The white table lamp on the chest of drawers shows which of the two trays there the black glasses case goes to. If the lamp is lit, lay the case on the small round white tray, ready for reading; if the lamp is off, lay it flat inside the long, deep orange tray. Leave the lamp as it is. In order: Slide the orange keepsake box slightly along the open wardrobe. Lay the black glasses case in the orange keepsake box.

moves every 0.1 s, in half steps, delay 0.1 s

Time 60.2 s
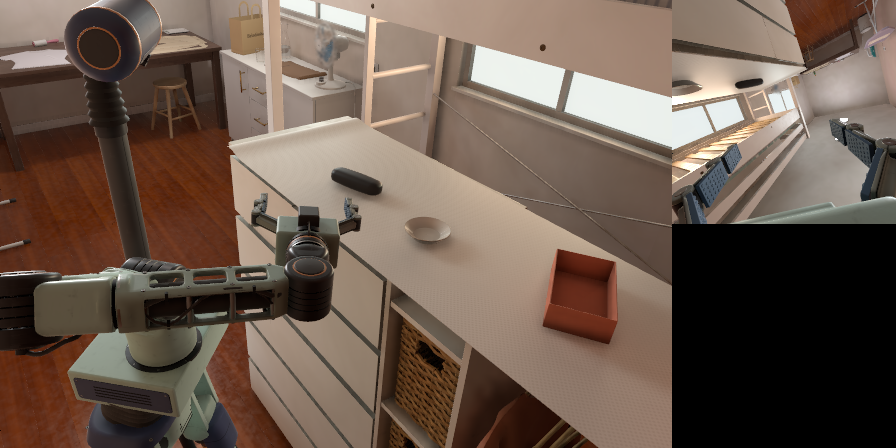C531 R484612458494508600400492495138e403605372

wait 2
R504498498498502496500
R507496496493504492500
R511494494489506488500
R516490491485508485500e486470524
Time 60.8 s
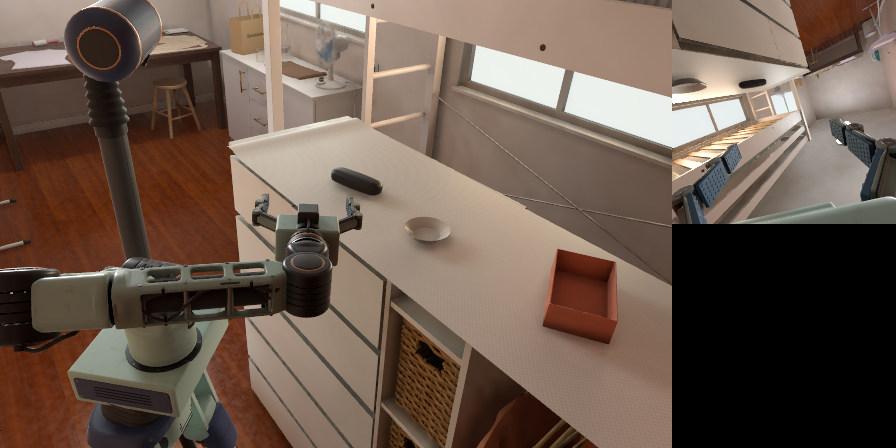C531 R485611458496510599400495496138e402604373

R518486488481510481500e482462533
R522484486476512477500e479460537
R526480486471514472500e478454544
R531474485466514471500e479450553
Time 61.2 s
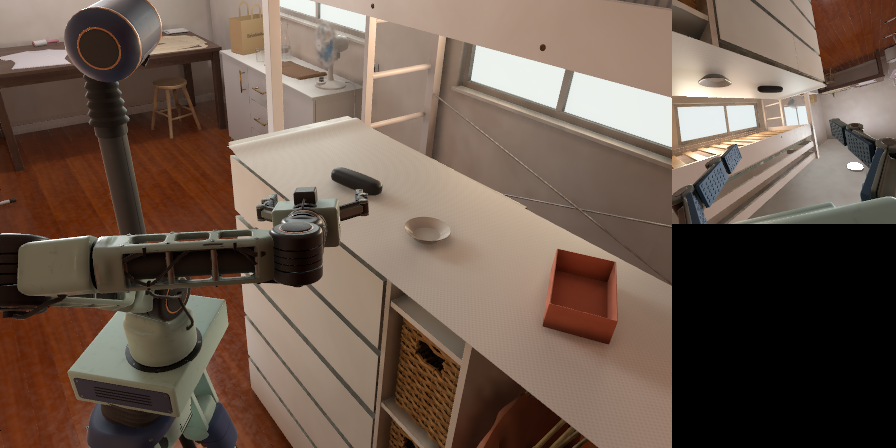C531 R490608455508527596401512504138e398596380

R534470484462512468500e482446562
R537468484458510466500e486444569
R541464487454510466500e489444576
R545460491452510467500e496446584
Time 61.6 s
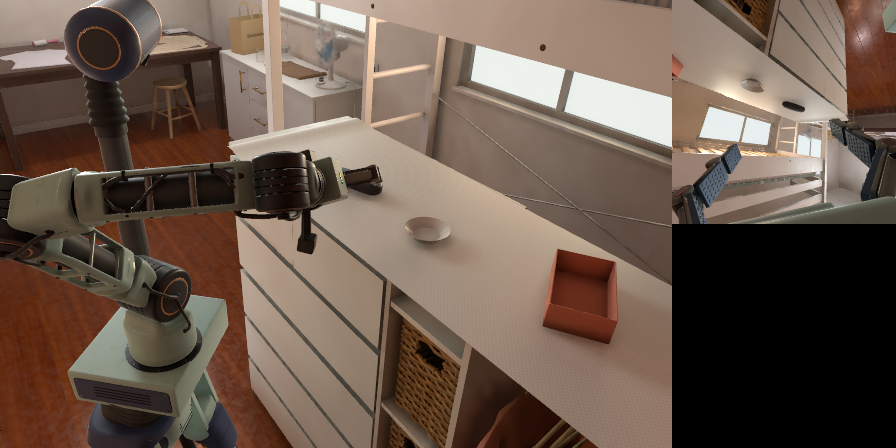C531 R498602451525551582407538505138e395585393

R550460495448508467500e504448591
R555460500444504469500e513450595
R559462504443500472500e525454596
R567466509443498474500e536460599
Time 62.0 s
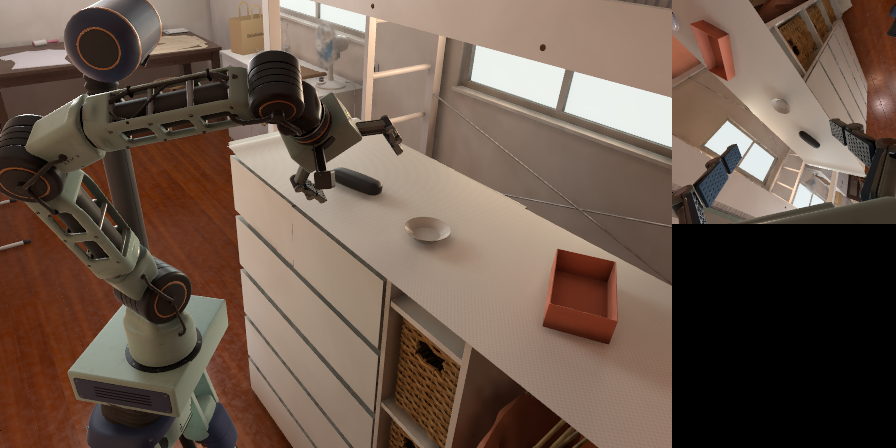C531 R509593451542571556419557488138e396573412

R574472514442496477500e547468598
R580480518444494481500e557476592
R585488517446490484500e568482586
R592500518447488490500e577490579
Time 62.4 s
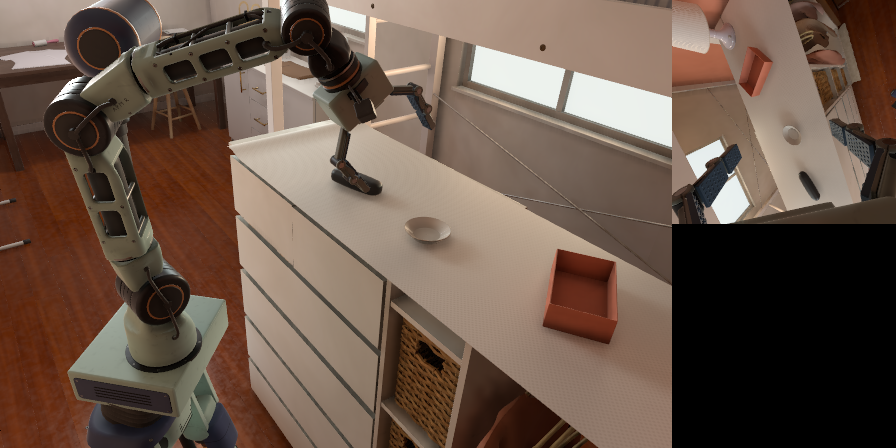C531 R526588453552582524429557458138e406566434

R596512518451486493500
R600522516454486495500
R599530510458484498500e589516547
R598540504462484501500e590522531
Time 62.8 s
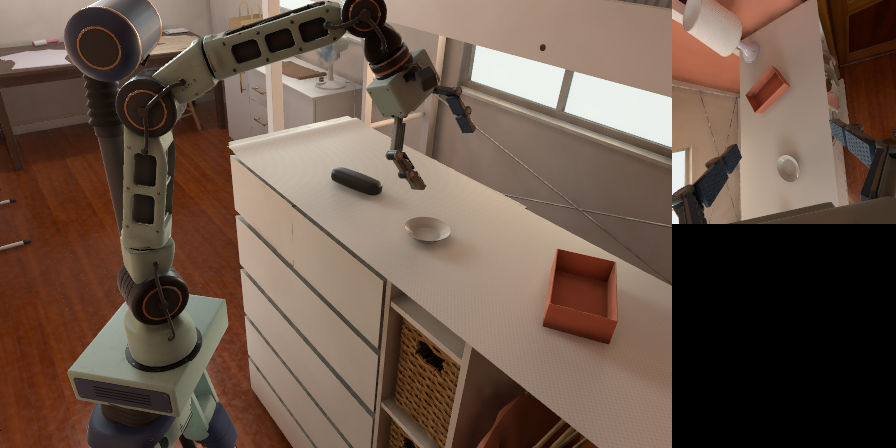C531 R547592457553585499437539432138e426565451

R598550492467484502500e588528520
R595556491471484502500e585532513
R590560485476484502500e582534503
R582562478480486504500e576538497
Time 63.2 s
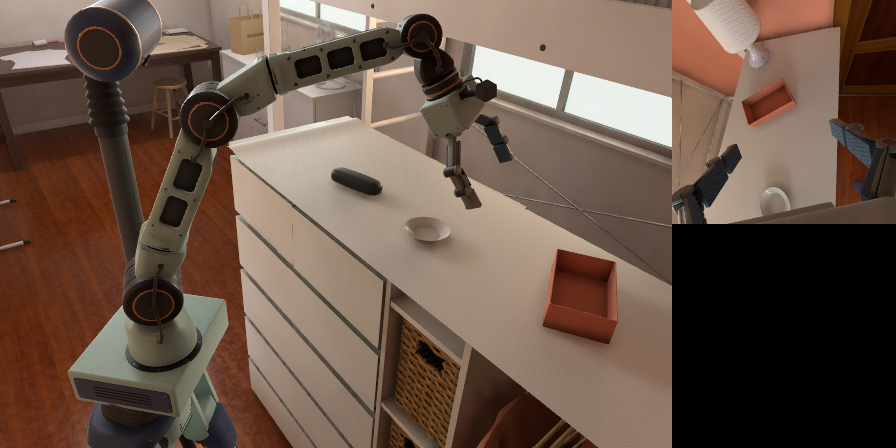C531 R566602455551585487445521419138e447572456

R574562473484488504500e570538491
R568560470487488505500e563538486
R559558466489490504500e555536484
R552554465493492504500e547534481
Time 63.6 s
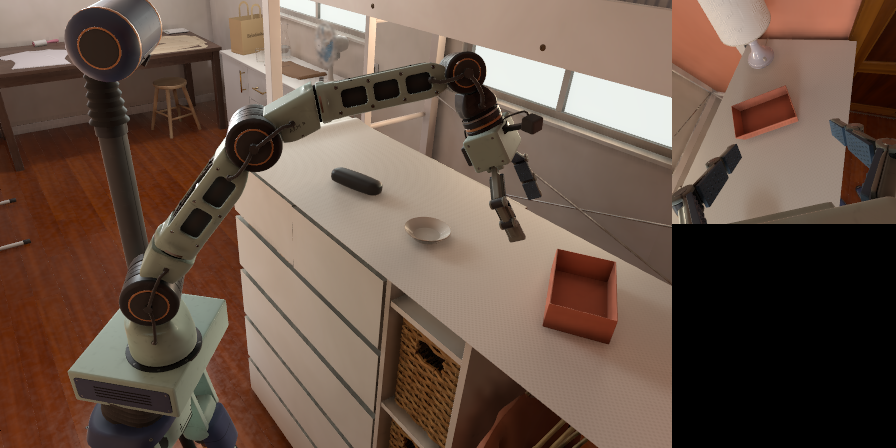C531 R584618448548586481454506411138e464581454

R544550467495492503500e540532481
R536542469495494503500e532528483
R528536471496496502500e527524483
R522528477498498501500e519518485
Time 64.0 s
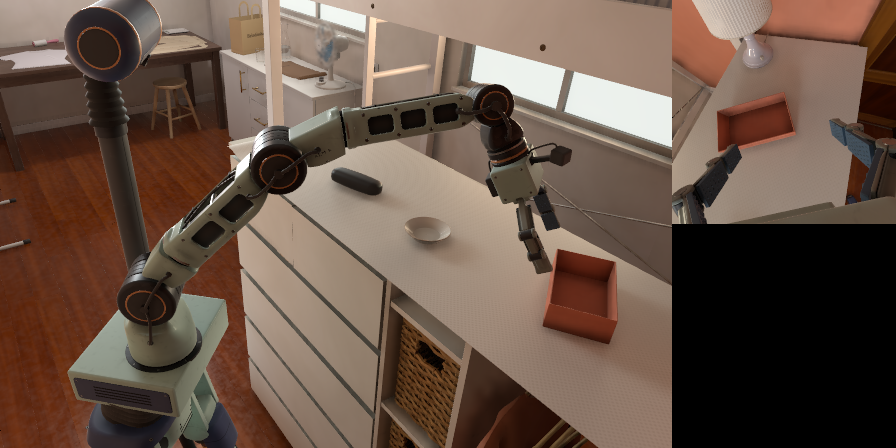C531 R593628441546586480459501409138e474589450

R514520483498498501500
R508512489
hold
R502502499
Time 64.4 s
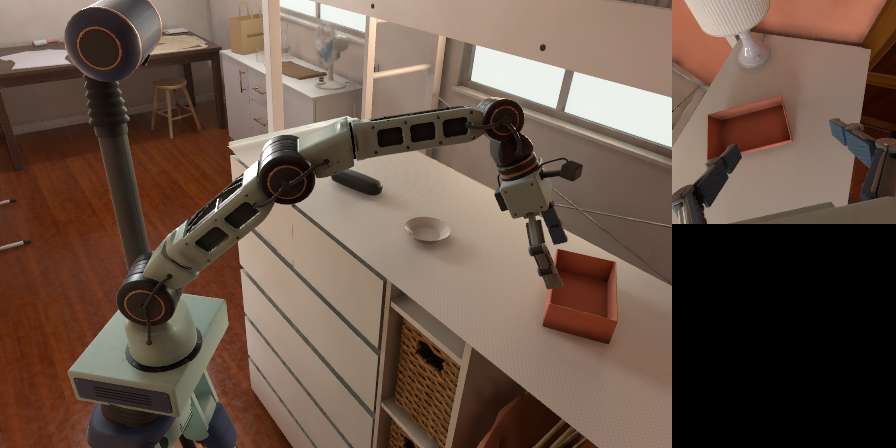C531 R596632437546586480460500408138e478592448

hold
hold
R506520494500500500460
R512542489500500500460
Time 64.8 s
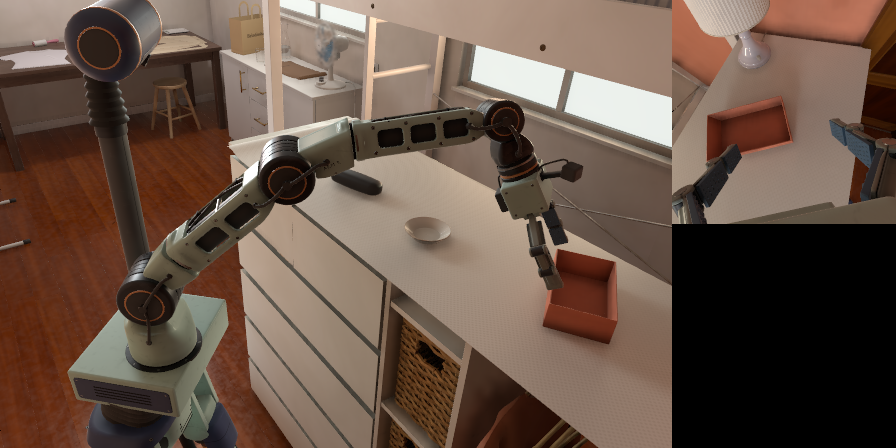C531 R596633437546586480460500409138e478592448

R519560485501502502460
R523562483500502500460
R522558486500500500460
R519548489500500500460
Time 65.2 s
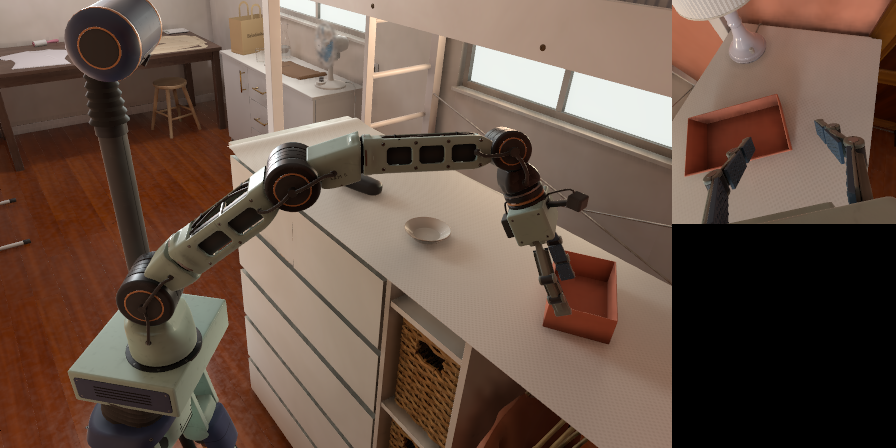C531 R600646434545587479459500409095e480595447

R517536493500500500460
R513526495500500500460
R507514496499500498464
hold
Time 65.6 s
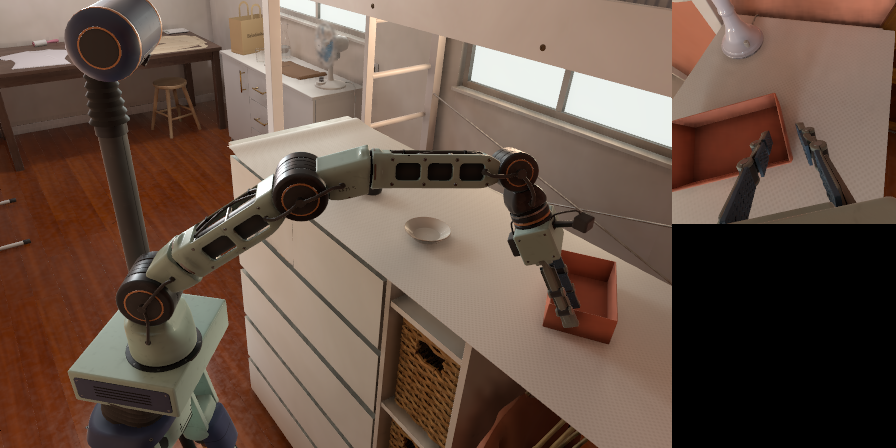C531 R603653432545587479459500409037e484598446

R500498500500500500500
R500498500500500500478
hold
R500500500500500500500
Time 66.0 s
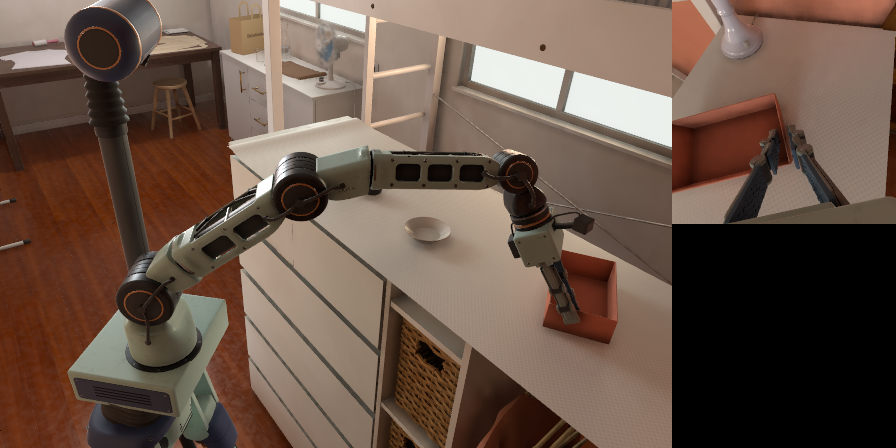C531 R604653432546586479459500409011e484598446

hold
hold
hold
hold
